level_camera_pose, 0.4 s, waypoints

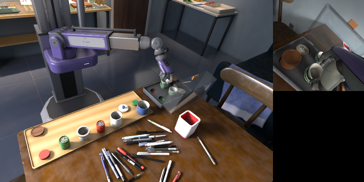R 246 604 848, 0 100 0, 64 0 -77, 44, tips 14 16 122, 23 75 123, 6 75 123, -8 29 64, -17 31 57. Base. Camera 682, 7 64 76, 99 -10 0
R561651462500600500564500423044t500500500i500500500m500500500r500500500l500500500 B500500500

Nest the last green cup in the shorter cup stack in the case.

R562653462500600500564500423029t501516497i499491499m500492498r500500499l500500501
